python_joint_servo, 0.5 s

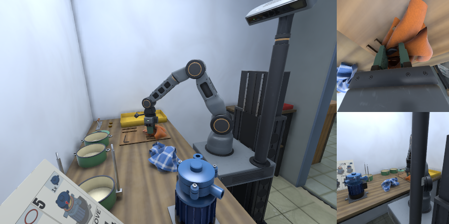R joints 31 21 110 0 50 -8, 420 -221 40, -1 0 -100, -40 -92 0, 29. Torso joints 377. Base. Camera 510 679 445, -21 -93 -30, -97 23 -2
arm.servo_j([0.549, 0.363, 1.919, -0.001, 0.865, -0.141])
arm.gripper.move(0.029)
torso.move(0.377)
base.move(0.000, 0.000, 0.000)

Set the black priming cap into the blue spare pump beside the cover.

arm.servo_j([0.520, 0.344, 1.886, -0.002, 0.919, -0.172])
arm.gripper.move(0.001)
